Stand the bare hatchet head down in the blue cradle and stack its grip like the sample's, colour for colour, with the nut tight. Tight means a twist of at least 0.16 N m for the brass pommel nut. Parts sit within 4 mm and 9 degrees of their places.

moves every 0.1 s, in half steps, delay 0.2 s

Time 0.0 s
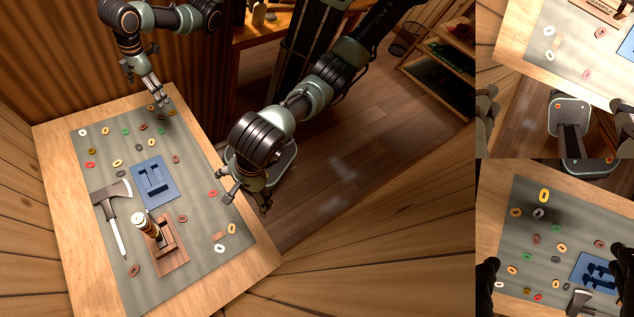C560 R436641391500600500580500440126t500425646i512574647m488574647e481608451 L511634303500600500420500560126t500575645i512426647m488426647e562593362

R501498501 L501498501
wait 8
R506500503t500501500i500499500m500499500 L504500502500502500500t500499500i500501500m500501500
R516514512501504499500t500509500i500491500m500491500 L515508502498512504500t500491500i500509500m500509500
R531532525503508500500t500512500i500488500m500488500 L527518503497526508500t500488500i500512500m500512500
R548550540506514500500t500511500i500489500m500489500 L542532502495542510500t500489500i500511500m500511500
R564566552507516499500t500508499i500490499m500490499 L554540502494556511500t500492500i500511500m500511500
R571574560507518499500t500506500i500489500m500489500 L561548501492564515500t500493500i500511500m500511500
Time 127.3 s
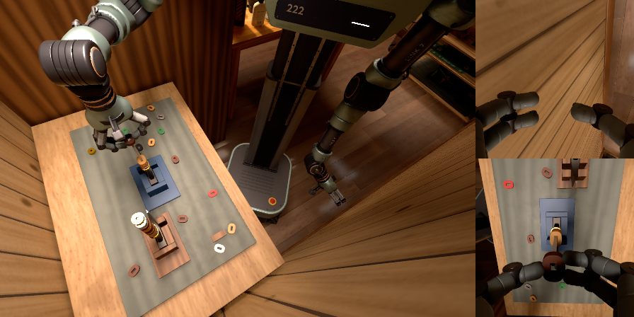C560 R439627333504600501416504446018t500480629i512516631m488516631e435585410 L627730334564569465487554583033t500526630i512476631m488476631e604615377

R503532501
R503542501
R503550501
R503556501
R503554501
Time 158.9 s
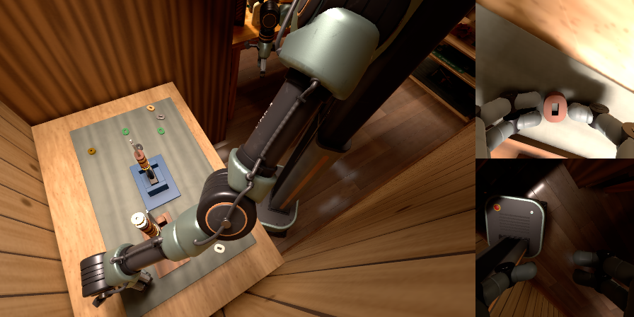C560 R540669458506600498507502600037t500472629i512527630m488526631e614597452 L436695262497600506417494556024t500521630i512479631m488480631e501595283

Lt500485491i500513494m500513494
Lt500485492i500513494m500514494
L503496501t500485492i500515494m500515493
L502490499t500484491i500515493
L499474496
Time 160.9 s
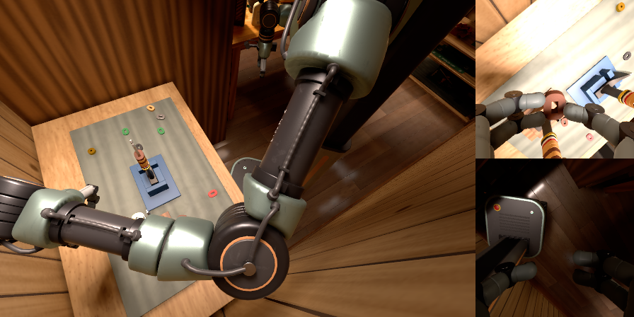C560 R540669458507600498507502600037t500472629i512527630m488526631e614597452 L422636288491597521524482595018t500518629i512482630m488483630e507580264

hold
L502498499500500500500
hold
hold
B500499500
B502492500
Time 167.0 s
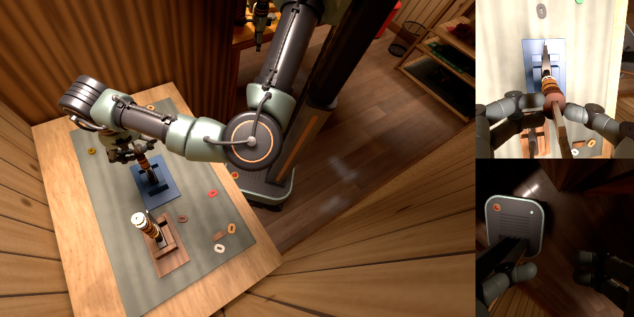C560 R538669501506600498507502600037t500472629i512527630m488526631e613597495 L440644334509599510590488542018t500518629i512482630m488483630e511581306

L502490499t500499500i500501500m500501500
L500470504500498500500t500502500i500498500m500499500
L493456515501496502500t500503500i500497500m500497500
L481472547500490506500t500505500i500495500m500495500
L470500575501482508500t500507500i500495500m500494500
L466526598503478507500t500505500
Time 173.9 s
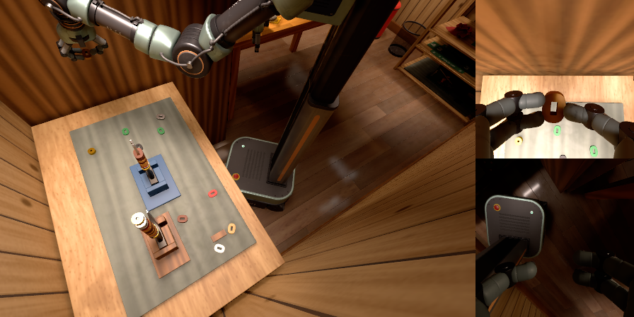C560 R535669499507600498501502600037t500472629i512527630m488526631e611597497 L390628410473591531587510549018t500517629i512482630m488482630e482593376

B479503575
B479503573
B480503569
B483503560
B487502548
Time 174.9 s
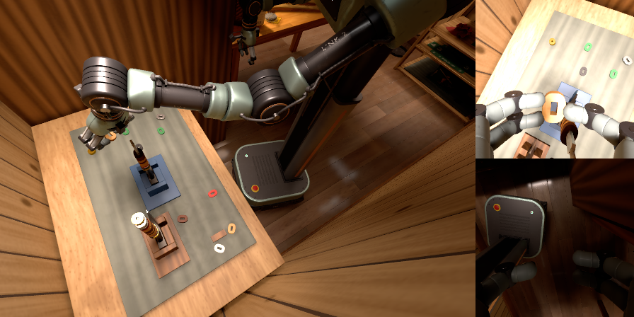C560 R524669476507600501462502592037t500472629i512527630m488526631e593597504 L426627337462591518560510579018t500517629i512482630m488482630e523593343

hold
hold
hold
hold
hold
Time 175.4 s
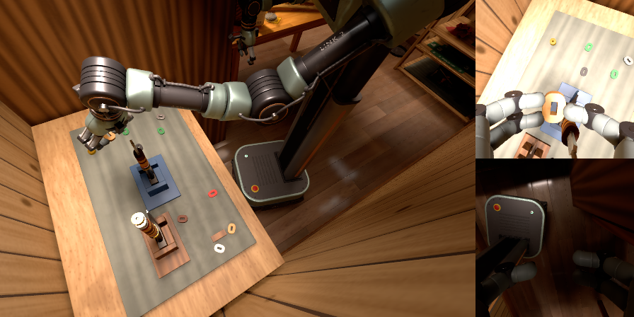C560 R524669476507600501462502592037t500472629i512527630m488526631e593597504 L425628337462591518560510579018t500517629i512482630m488482630e523593343

hold
hold
L506488497495512491500
L513478495490524481500
L519466494477536475500
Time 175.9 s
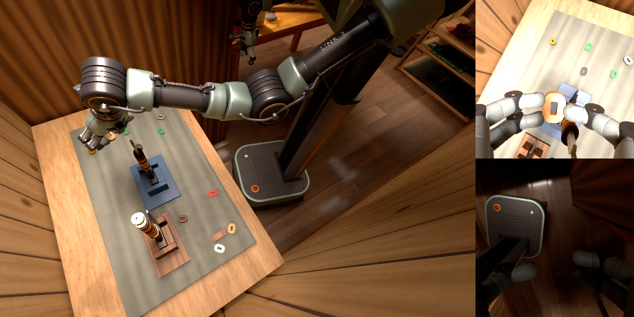C560 R524669476507600501462502592037t500472629i512527630m488526631e593597504 L425628337462591518560510579018t500517629i512482630m488482630e523593343

L527466495463544472500t500486491i500513494
L531464493450548477500
L535468490448546482500
L533488477479534494500
L528506463516518502500
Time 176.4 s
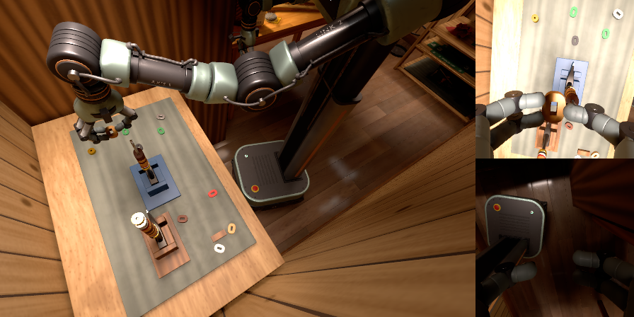C560 R524669476507600501462502592037t500472629i512527630m488526631e593597504 L430621335485599502584512553018t500517629i512482631m488482630e515585347

L533510455534498498500
L538504466533484492500
L533508490520480486500
L523516511505484487500
L512512515
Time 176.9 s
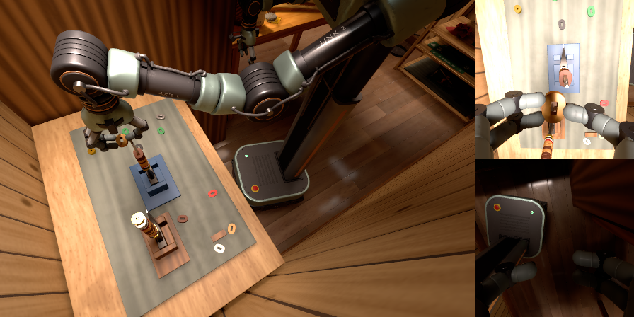C560 R524669476507600501462502592037t500472629i512527630m488526631e593597504 L439621328490599509590505544018t500517629i512482631m488482630e519587339

hold
hold
hold
hold
hold
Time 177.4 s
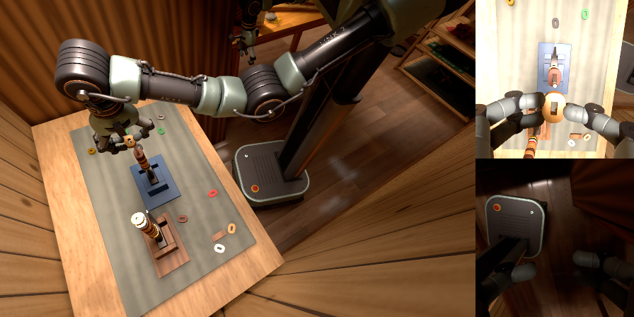C560 R524669476507600501462502592037t500472629i512527630m488526631e593597504 L442623329495599511587499550018t500517629i512482631m488482630e519588340

L504498500
hold
L504498498
hold
hold
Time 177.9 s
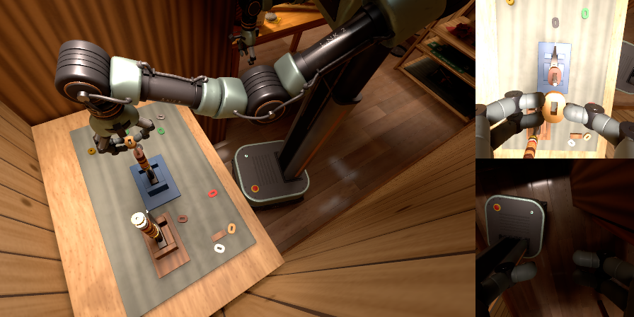C560 R524669476507600501462502592037t500472629i512527630m488526631e593597504 L442623329495599511587499550018t500517629i512482631m488482630e519588339

hold
L497504512500496500500
L492508521500494498500
L489510523500494498500
L490510517500496500500
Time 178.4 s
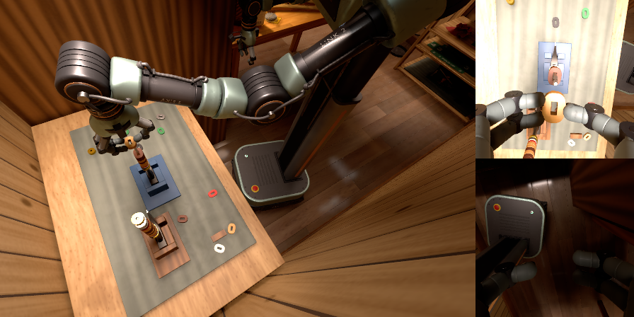C560 R524669476507600501462502592037t500472629i512527630m488526631e593597504 L442623329495599511586499551018t500517629i512482631m488482630e519588340

L495512512
L499512506
L502514500
L504516498
L504524500
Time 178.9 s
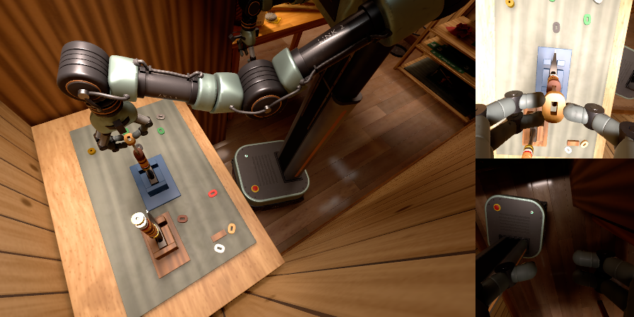C560 R524669476507600501462502592037t500472629i512527630m488526631e593597504 L439627334495599511585498553018t500518629i512482631m488482630e518587343

L502532500
L502544500
L502550500
L502542498
L502528498
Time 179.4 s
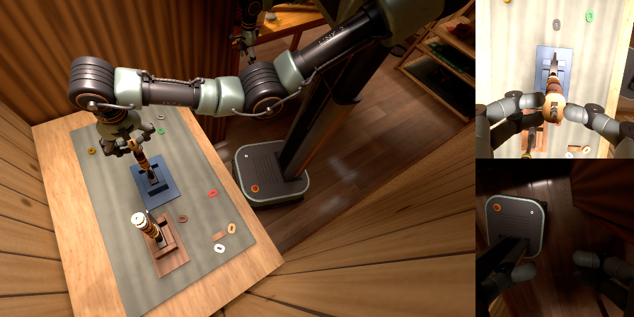C560 R524669476507600501462502592037t500472629i512527630m488526631e593597504 L439635334495599511585498553018t500518629i512482631m488482630e519589343

L502516500
L502510500
L502504500
hold
hold
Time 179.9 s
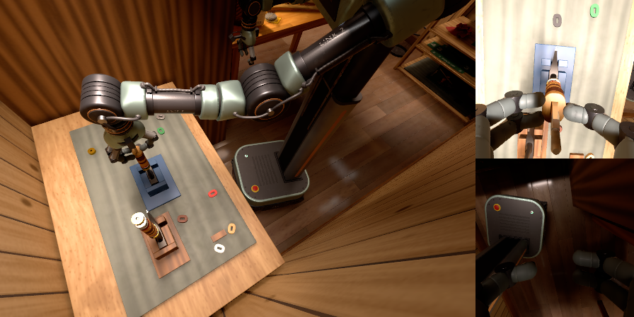C560 R524669476507600501462502592037t500472629i512527630m488526631e593597504 L439642334495599511585498553018t500518629i512482631m488482630e520590343

L502496500t500489494i500509496m500510495
L504490498t500496498i500503499m500504499
L505470492498504502500t500501500i500499500m500499500
L508454483496512502500t500502500i500498500m500498500
L522464462489532505500t500504500i500496500m500496500
L538488444483552506500t500509500i500492500m500492500
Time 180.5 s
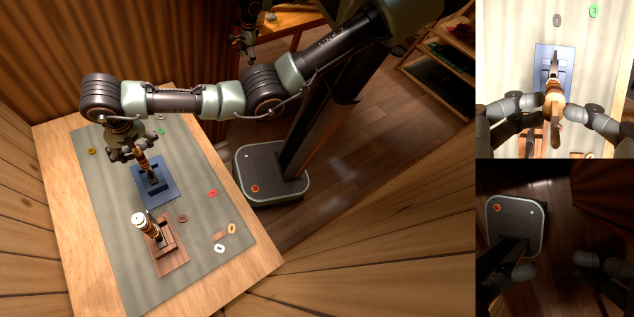C560 R524669476507600501462502592037t500472629i512527630m488526631e593597504 L439640333495599510585499552019t500518629i512482631m488482631e520590343

L553518433481566504500t500510502i500491500m500491500
L561534434484570502500t500508501
L571546441490572499500
L578550448494574497500
L585552455498572496500
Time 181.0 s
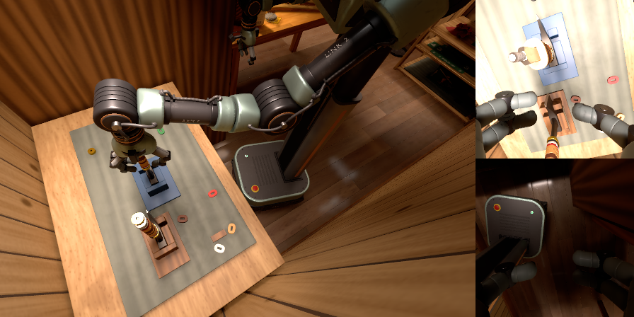C560 R524669476507600501462502592037t500472629i512527630m488526631e593597504 L449639320493600500599507510038t500528630i512473631m488473631e529597338

L589554459501570494500
L593558462500568496500
L595560462500568498500
L594562464498570498500
L592562464498570500500
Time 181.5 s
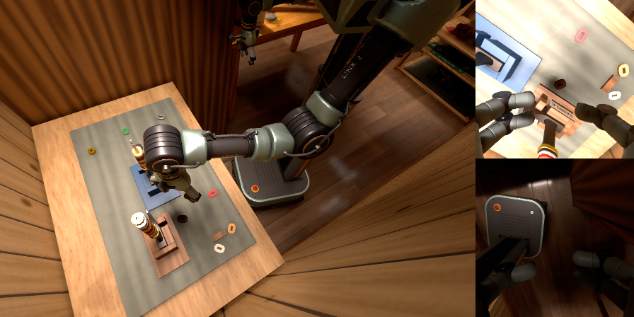C560 R524669476507600501462502592037t500472629i512527630m488526631e593597504 L471654308497600501586503448041t500530630i512471631m488471631e549605328

L588560467498570500500
L586558467498574500500
L579556472498574500500
L573556474498570500500
L561554478498560498500
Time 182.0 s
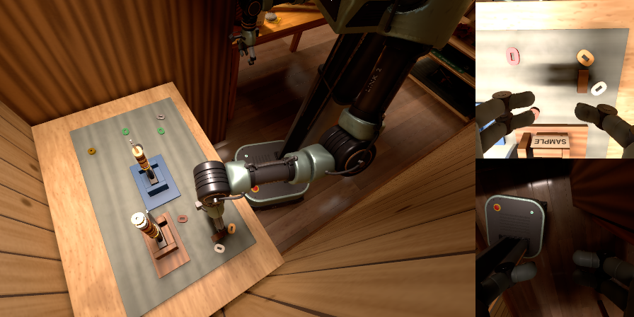C560 R524669476507600501462502592037t500472629i512527630m488526631e593597504 L494670299498600501539502408041t500530630i512471631m488471631e571607319

L548554483498550498500
L531550489498534500500
L519542496500520500500
L508524499
hold
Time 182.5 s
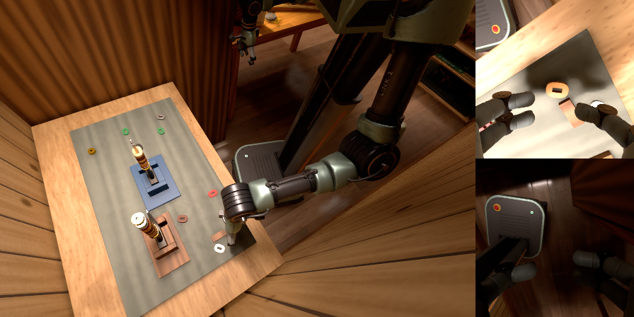C560 R524669476507600501462502592037t500472629i512527630m488526631e593597504 L508684293500600500490500400041t500530630i512471631m488471631e581606317

hold
hold
hold
L500498502
hold
L500498502
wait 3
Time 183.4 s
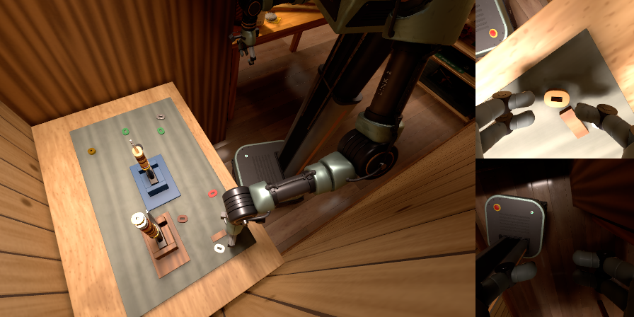C560 R524669476507600501462502592037t500472629i512527630m488526631e593597504 L509688293500600501487501401041t500530630i512471631m488471631e581607318

L498512500
L496526500498502500500
L498532500
L500526500
L502520500
L500514500
hold
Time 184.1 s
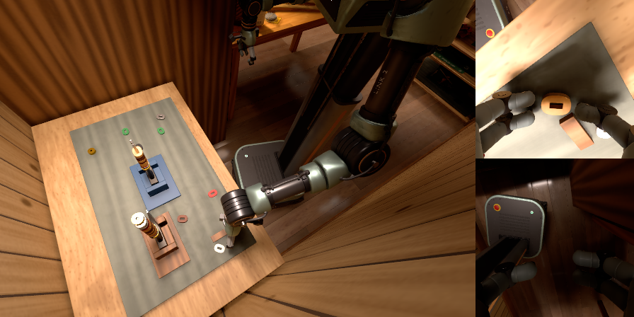C560 R524669476507600501462502592037t500472629i512527630m488526631e593597504 L508693293500600500486500401041t500530630i512471631m488471631e578608320

hold
hold
Lt500493500i500504500m500504500
Lt500492500i500512500m500512500
hold
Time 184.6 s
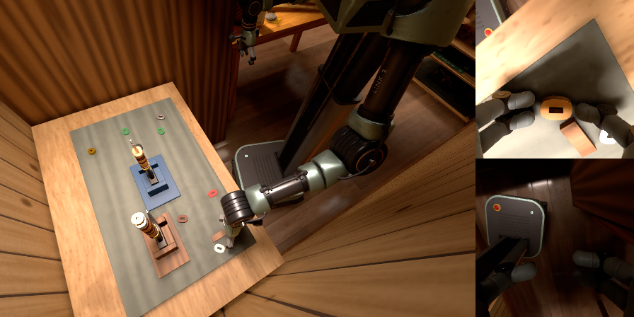C560 R524669476507600501462502592037t500472629i512527630m488526631e593597504 L508695293500600500486500401041t500530630i512471630m488471630e577608321

Lt500492500i500505500m500505500
Lt500503500i500500499m500499500
Lt500496496i500505497m500504497
Lt500489492i500512494m500511494
Lt500484491i500515493m500515493
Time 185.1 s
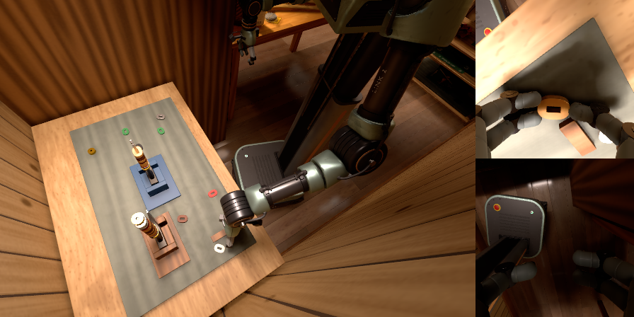C560 R524669476507600501462502592037t500472629i512527630m488526631e593597504 L508695293500600500486500401028t500524630i512478631m488479631e577608321

hold
L502496500t500483492i500517493m500516493
L502490500
L496470500500498500500i500517492
L488446501500496500500
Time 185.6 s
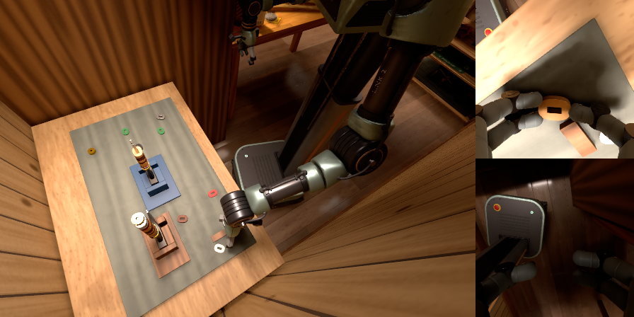C560 R524669476507600501462502592037t500472629i512527630m488526631e593597504 L508695293500600500486500401026t500523629i512479631m488480630e577608321

L469418509502492500500
L448402517504486498500
L427396522504480498500
L412398529504476498500
L404398534504476500500
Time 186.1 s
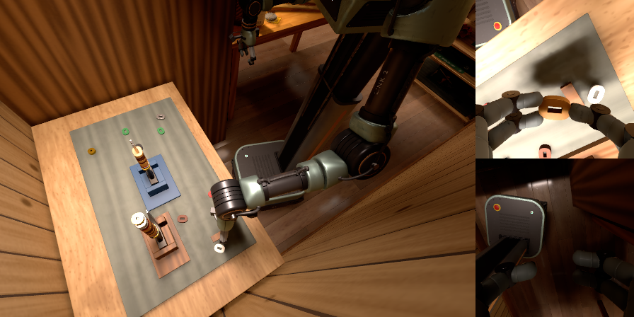C560 R524669476507600501462502592037t500472629i512527630m488526631e593597504 L500677295500600501494501400026t500523629i512480631m488481631e576607318

L404402536504478500500
L408404536504478502500
L407406538504478502500
L409406539504480502500
L405404540506480503500
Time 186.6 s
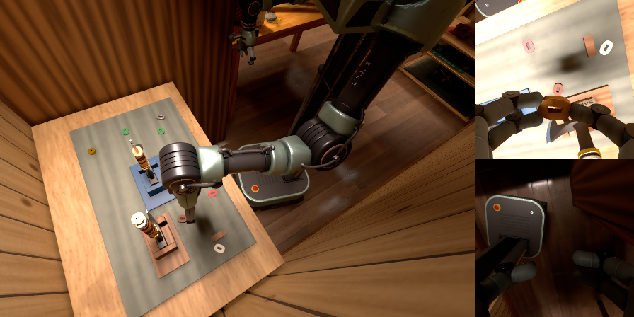C560 R524669476507600501462502592037t500472629i512527630m488526631e593597504 L476652303499600505515505401026t500523629i512480631m488481631e554604321

L407410542506480501500
L408414546504478500500
L408422554502476498500
L409436563498476496500
L420456568492478495500
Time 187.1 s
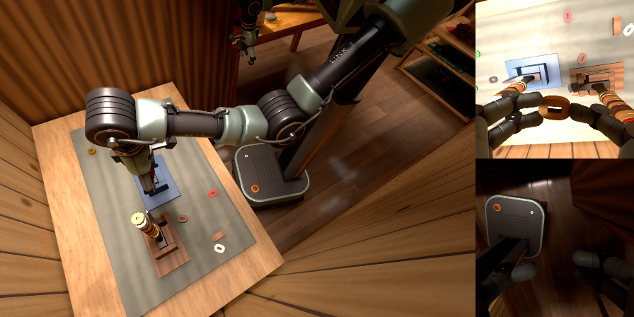C560 R524669476507600501462502592037t500472629i512527630m488526631e593597504 L451629314497600508533509406026t500523629i512480631m488481631e529594329

L439478566488480497500
L466500553488486499500
L486512539490490499500
L500512518
hold
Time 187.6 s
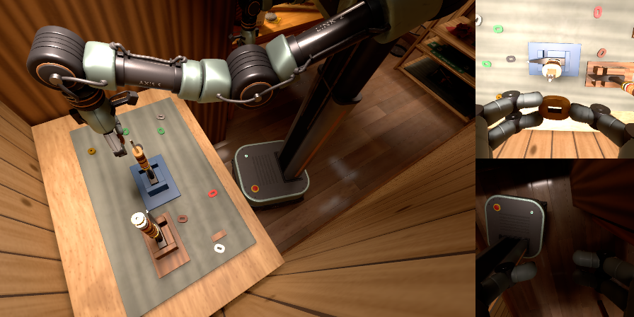C560 R524669476507600501462502592037t500472629i512527630m488526631e593597504 L435622330500600501549501413026t500523629i512480631m488481631e512579343

hold
hold
hold
hold
L504498500
hold
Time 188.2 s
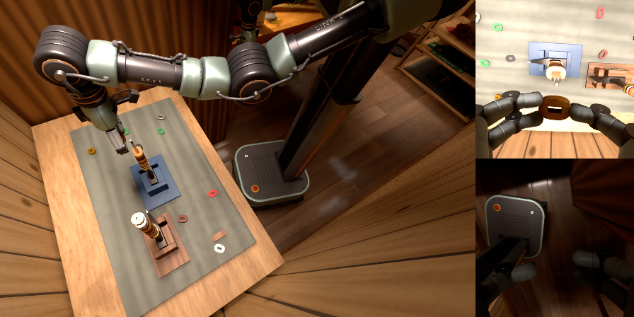C560 R524669476507600501462502592037t500472629i512527630m488526631e593597504 L434624331500600500550500413026t500523629i512480631m488481631e512580345

L504498498
hold
Lt500483492i500517490m500516491
hold
L508500503500498500500
L515504508502496500500t500485493i500516491m500515492
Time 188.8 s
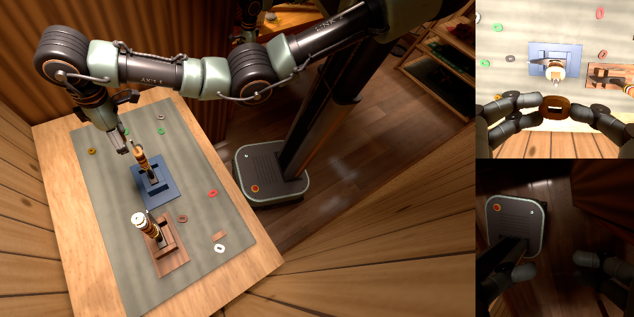C560 R524669476507600501462502592037t500472629i512527630m488526631e593597504 L435624331500600500550500413026t500523629i512480631m488481631e512580345

L521508510504496500500t500488496i500513493m500512494
L521508508t500489496
L517508506502498500500
L510508505
L504506502
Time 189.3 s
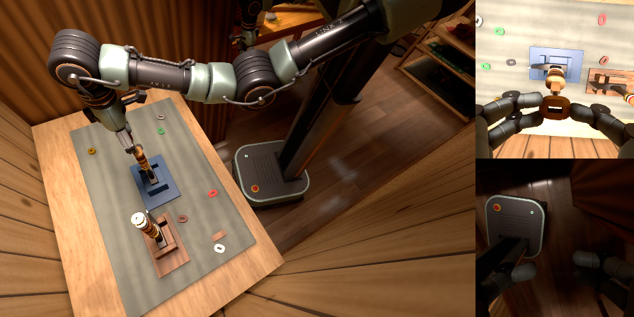C560 R524669476507600501462502592037t500472629i512527630m488526631e593597504 L438626333500600501552501415026t500523629i512480631m488481631e515584346

L502506500
L502510500
L504514498
L504518498
L504526500
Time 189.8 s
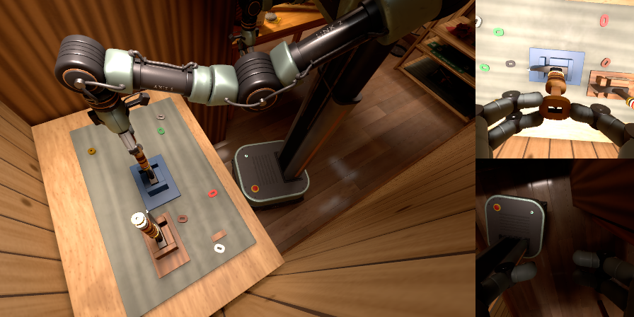C560 R524669476507600501462502592037t500472629i512527630m488526631e593597504 L439628334500600502552502415026t500523629i512480631m488481631e516586346

L502536500
L502544500
L502540500
L502528500
L502514498
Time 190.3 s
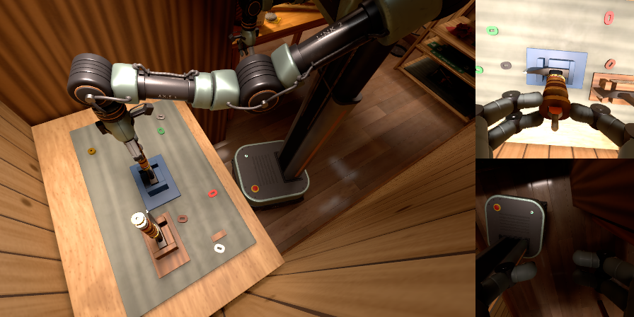C560 R524669476507600501462502592037t500472629i512527630m488526631e593597504 L439637334500600502552502415026t500523629i512480631m488481631e517587346

L502506498
hold
L502500500
hold
hold
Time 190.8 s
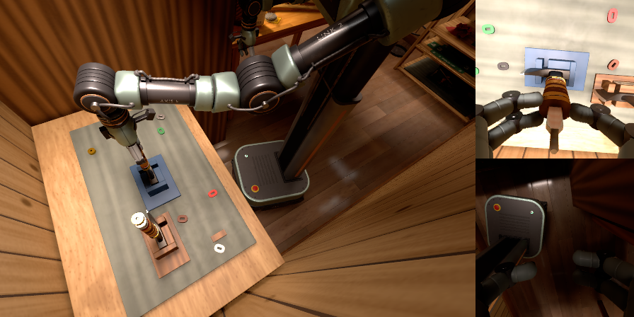C560 R524669476507600501462502592037t500472629i512527630m488526631e593597504 L439641334500600502552502415026t500523629i512480631m488481631e517587346

hold
Lt500494498i500507497m500506497
L504496500t500501500i500501500m500501500
L504492500t500502500i500499500m500498500
L504486500t500503500i500497500m500497500
L512466503502500500500t500503500i500496500m500496500
L523448509504502500500t500503500i500496500m500496500
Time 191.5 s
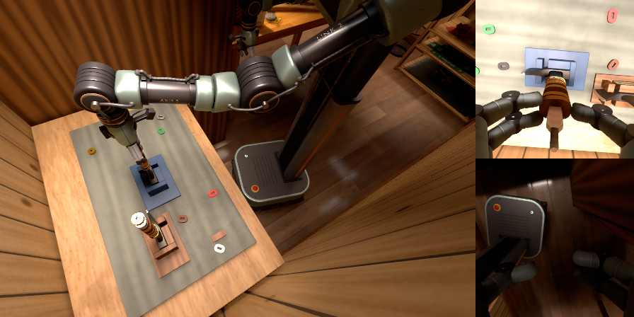C560 R524669476507600501462502592037t500472629i512527630m488526631e593597504 L439640334500600502552502415029t500525629i512479631m488480631e518588346

L553472514508504501500t500501500i500496500m500495500
L581516515510506501500
L598556503
L598572486500500500500
L595586474496498498500
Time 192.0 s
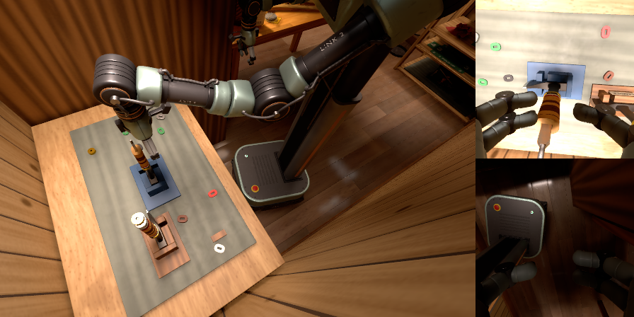C560 R524669476507600501462502592037t500472629i512527630m488526631e593597504 L451637337499600507550507414037t500528629i512474631m488474631e525596347

L592592470494496497500
L586592469494498497500
L584594471496498498500
L581594473496498500500
L575592476496496502500
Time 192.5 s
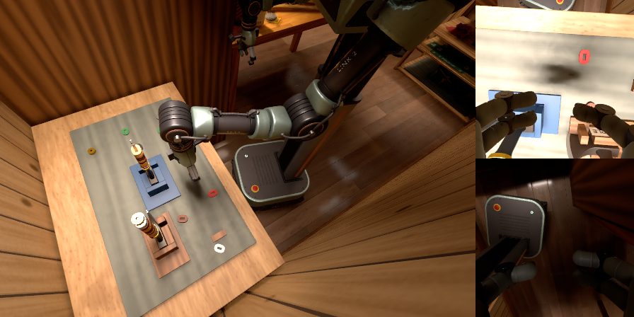C560 R524669476507600501462502592037t500472629i512527630m488526631e593597504 L475660330500600503551503414037t500528629i512473631m488474631e550610345

L561582478
L548576483496498500500
L529560491
L514546498
L506524501
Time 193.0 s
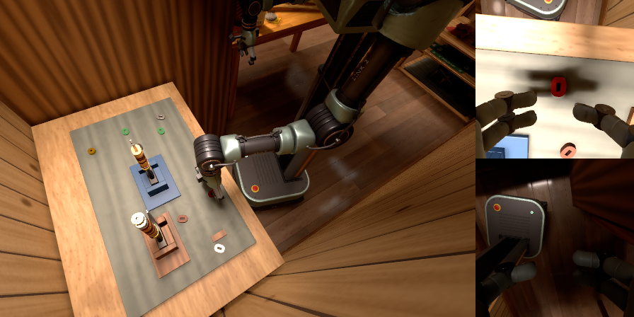C560 R524669476507600501462502592037t500472629i512527630m488526631e593597504 L491683324501600500553500415037t500528629i512473631m488474631e567614342

L504508500
hold
hold
L500512498t500497500i500501499
L498526498500500502500t500498500i500502499m500502499
L498530498t500498500i500502500m500502500
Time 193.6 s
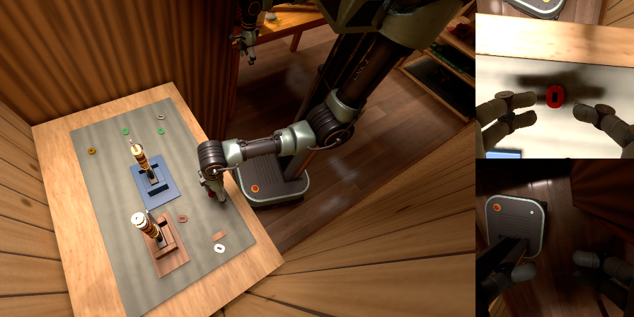C560 R524669476507600501462502592037t500472629i512527630m488526631e593597504 L492687324500600500553500415037t500528629i512473631m488474631e567614342

L500528498m500502500
L500520500
L500512500
L500504500
L502502500
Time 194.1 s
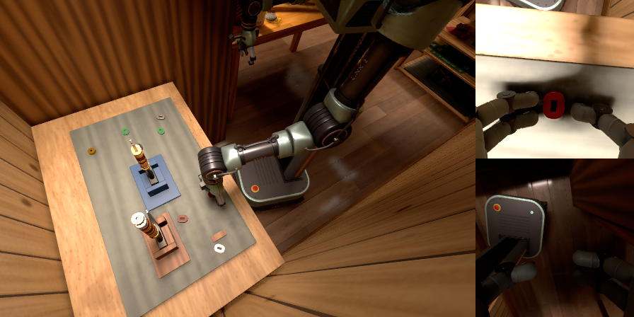C560 R524669476507600501462502592037t500472629i512527630m488526631e593597504 L491694323500600500553500415033t500525629i512475631m488475631e566614342

hold
hold
Lt500493500i500509500m500508500
Lt500500499i500501500m500501500
Lt500498499i500502499m500502499
Lt500497498i500503498m500503498
